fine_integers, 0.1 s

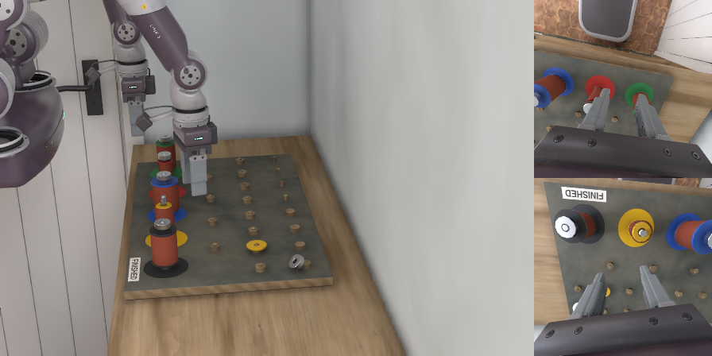R 417 -144 151, 0 1 -100, -26 97 1, 53. L 297 168 161, 1 0 -100, -1 100 0, 41. Base. Camera 428 -1650 798, 8 92 -39, 100 -10 -2
41674,-14374,15140,4119,-31107,-107,5260,29656,16821,16144,-140,31357,42,4123,0,0,0

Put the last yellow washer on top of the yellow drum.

46877,-16520,14533,4122,-31117,-36,5260,29730,16807,16124,-139,31368,48,4124,-5,-11,-2
